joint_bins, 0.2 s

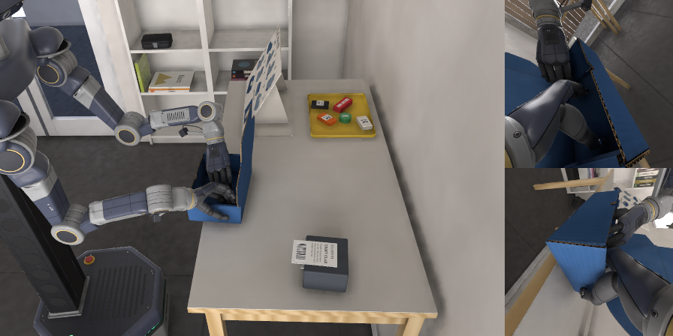R joints -12 13 21 96 34 -64 -106, 567 -167 835, 73 -17 -67, 23 97 0, 32, tips 14 24 124, 21 72 125, 4 69 124, -13 67 122, -28 69 109. L joints -11 42 -4 60 39 -86 -85, 556 -19 815, 21 -6 -98, 15 99 -2, 96, tips 15 13 122, 21 -103 125, 4 -107 125, -13 -107 122, -28 -104 102. Torso joints 548. Base. Camera 601 -1073 1768, 4 76 -65, 99 -10 -5

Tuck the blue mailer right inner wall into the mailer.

129 128 128 127 129 129 126 0 130 142 122 128 120 126 128 124 126 128 128 128 128 128 128 128 128 128 128 128 128 128 234 128 128 128 128 128 128 128 128 128 128 128 128 128 128 128 128 128 128 128
